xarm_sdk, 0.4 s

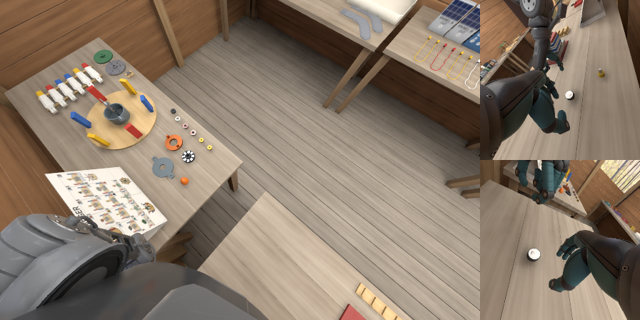R -114 -297 96, 0 1 -100, 67 74 1, 55, tips 15 12 124, 24 81 126, 6 82 125, -10 40 66. L -165 -141 147, 0 1 -100, -33 94 1, 18, tips 17 -24 107, 17 -70 108, 6 -43 74, -10 -40 66. Base. Camera 208 24 927, 30 15 -94, 44 -90 0
right.set_servo_cartesian([-113.9, -297.2, 95.7, 179.4, -0.3, 137.8])
right.set_gripper_position(483)
right.move_thumb(14.7, 11.8, 124.2)
right.move_index(23.6, 81.2, 125.7)
right.move_middle(6.2, 81.5, 125.3)
right.move_ring(-9.8, 40.4, 66.1)
left.set_servo_cartesian([-164.6, -140.9, 146.9, 179.4, 0.0, -160.5])
left.set_gripper_position(159)
left.move_thumb(17.4, -23.8, 106.6)
left.move_index(17.2, -70.1, 107.9)
left.move_middle(6.0, -43.4, 74.1)
left.move_ring(-9.7, -40.3, 65.7)
base.move(0.0, 0.0, 0.0)

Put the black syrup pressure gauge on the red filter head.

right.set_servo_cartesian([-146.7, -238.1, 71.5, 179.7, -0.4, 133.1])
right.set_gripper_position(486)
right.move_thumb(14.7, 11.6, 124.2)
right.move_index(23.6, 81.3, 125.7)
right.move_middle(6.2, 82.1, 125.2)
right.move_ring(-9.8, 40.5, 65.3)
left.set_servo_cartesian([-164.3, -140.8, 147.0, 179.4, 0.0, -160.5])
left.set_gripper_position(158)
left.move_thumb(18.0, -24.0, 107.4)
left.move_middle(6.1, -43.4, 73.6)
left.move_ring(-9.8, -40.1, 65.6)
base.move(-0.1, -0.1, 0.0)
